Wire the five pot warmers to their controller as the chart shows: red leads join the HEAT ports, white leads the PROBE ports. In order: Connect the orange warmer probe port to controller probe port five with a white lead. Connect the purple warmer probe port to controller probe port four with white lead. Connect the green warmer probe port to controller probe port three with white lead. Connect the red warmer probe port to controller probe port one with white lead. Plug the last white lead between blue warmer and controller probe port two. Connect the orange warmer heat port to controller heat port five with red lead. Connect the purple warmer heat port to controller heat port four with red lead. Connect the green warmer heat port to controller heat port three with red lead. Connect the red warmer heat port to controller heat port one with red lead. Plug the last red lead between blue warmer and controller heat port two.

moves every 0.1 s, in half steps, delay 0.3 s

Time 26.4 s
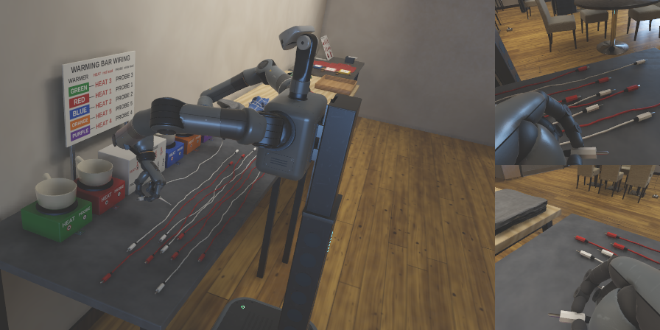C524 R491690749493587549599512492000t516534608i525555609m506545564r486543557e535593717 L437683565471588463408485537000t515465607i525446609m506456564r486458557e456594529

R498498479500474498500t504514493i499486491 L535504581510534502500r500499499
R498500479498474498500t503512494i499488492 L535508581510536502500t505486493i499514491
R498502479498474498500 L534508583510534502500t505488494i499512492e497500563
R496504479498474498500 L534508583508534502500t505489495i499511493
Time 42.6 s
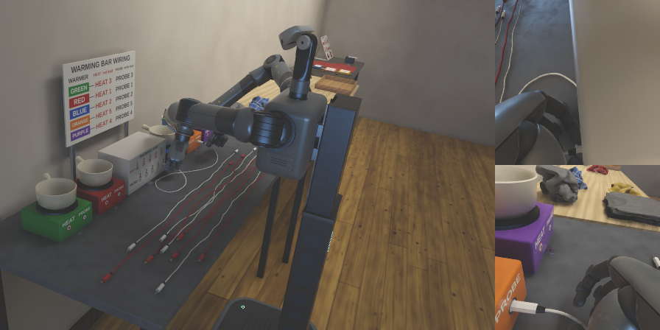C524 R481698730460590517556509583009t517528607i526564609m506543574r487540566e542589718 L443697655476590536498462593004t516468607i525438610m506456571r487459562e465609585

L522500492501496504500i500500499
L511500494
hold
hold
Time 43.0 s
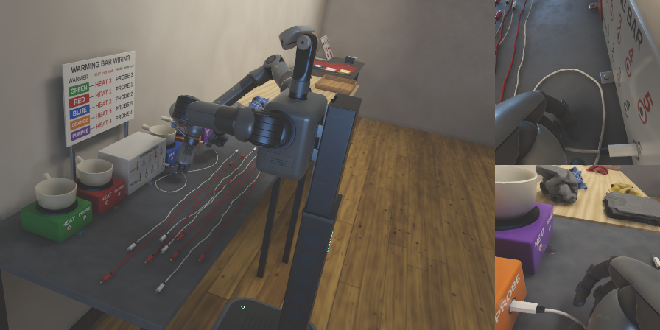C524 R481698730460590517556509583009t517528607i526564609m506543574r487540566e542589718 L449698653470588537496461592008t517471607i525436610m506456574r487460566e464607584

hold
hold
L502500500
L504500501
L506498501
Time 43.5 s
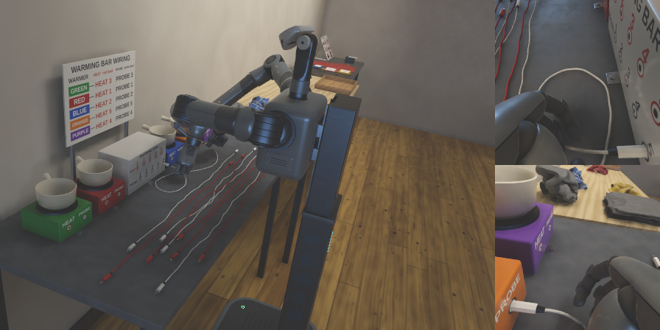C524 R481698730460590517556509583009t517528607i526564609m506543574r487540566e542589718 L450698652470588537496460592008t517471607i526436609m506456575r487460566e464607584

hold
L502498500
hold
hold
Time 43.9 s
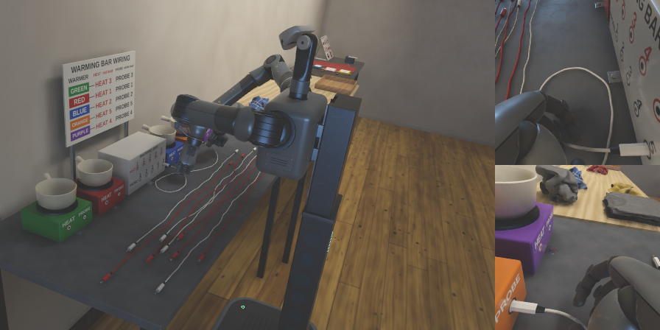C524 R481698730460590517556509583009t517528607i526564609m506543574r487540566e542589718 L450697653470588537496460592008t517471607i526436609m506456575r487460566e464607584

R504486499 L503484495
R511474498 L507470487
R525468497 L510458471498498500500
R535468497502502500500 L511454457498492500500
R531478496502514500500 L510456439494482499500
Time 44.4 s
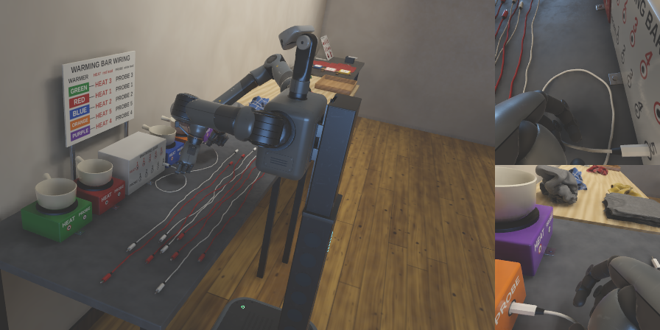C524 R482695730460590517556509583009t517528607i526564609m506543574r487540566e544587718 L451694652470588537496460592008t517471607i526436609m506456575r487460566e463605582

R521490496502524500500 L509460424492472500500
R515498497502530500500 L507468416490468500500
R513500498502532500500 L506474409488466498500
R513500498502532500500 L507480407488464498500
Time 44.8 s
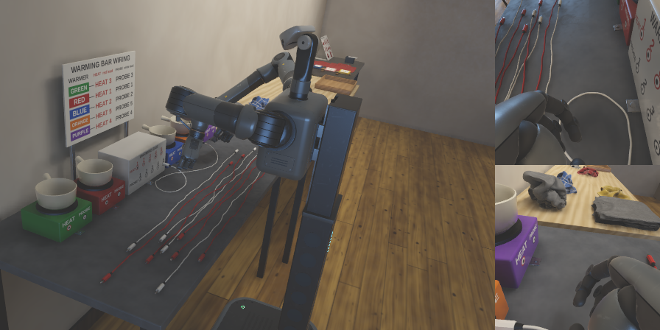C524 R489690730462590523565509575009t517528607i526564609m506543574r487540566e549585719 L454683636465589528482464591008t517471607i526436609m506456575r487460566e459597573

R515500497500532500500 L503484407488466500500e489480443
R517500497500532500500 L497488403488466500500e492482441
R515502499502532500500 L491492404490464500500
R515504499502532502500 L485500405490464498500
